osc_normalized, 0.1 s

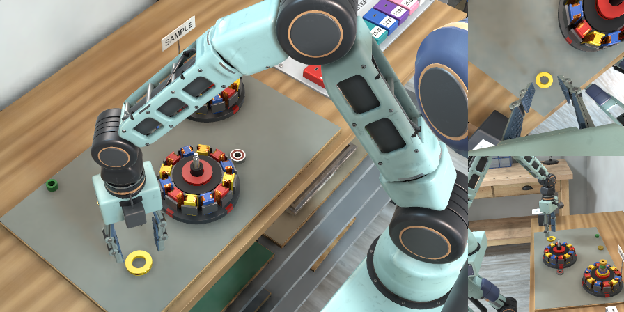R 429 228 70, -1 0 -100, -51 -86 1, 60. Base. Camera -117 623 1106, 41 -49 -77, -77 -64 0

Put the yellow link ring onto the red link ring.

[0.003, 0.003, -0.026, 0.000, 0.000, 0.000, 0.13, 0.000, 0.000, 0.000]
